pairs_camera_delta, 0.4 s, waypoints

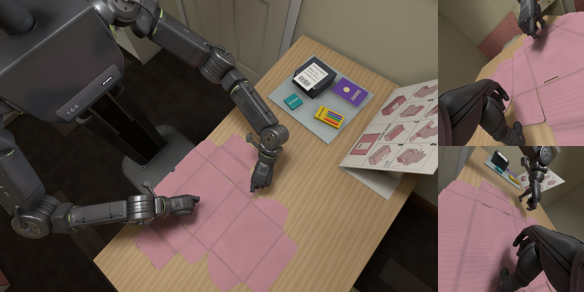R -114 203 840, 8 36 93, 97 -23 0, 28, tips 13 11 93, 13 66 92, 5 36 62, -8 33 55, -17 33 50. L 132 125 853, 5 43 90, 36 -85 38, 28, tips 13 -10 93, 13 -66 91, 5 -37 62, -8 -34 55, -17 -33 50. Base. Camera 1669, -8 -35 -93

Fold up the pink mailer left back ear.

R: position x=+1 y=+4 z=+12 rotation rx=-0.1 ry=+0.0 rz=+0.1 grip=+1 thumb thumb_x=+0 thumb_y=+0 thumb_z=-2 index index_x=+0 index_y=+1 index_z=-1 middle middle_x=+0 middle_y=+1 middle_z=+0 ring ring_x=+0 ring_y=+1 ring_z=+0 little little_x=-1 little_y=+0 little_z=+0 | L: position x=+1 y=+5 z=+11 rotation rx=+0.0 ry=+0.1 rz=-0.1 grip=-1 thumb thumb_x=+0 thumb_y=-1 thumb_z=-3 index index_x=+0 index_y=-2 index_z=+0 middle middle_x=+1 middle_y=+0 middle_z=+0 ring ring_x=+0 ring_y=+0 ring_z=+0 little little_x=+0 little_y=+0 little_z=+0 | base forward=-1 left=+0 turn_left=+0.0
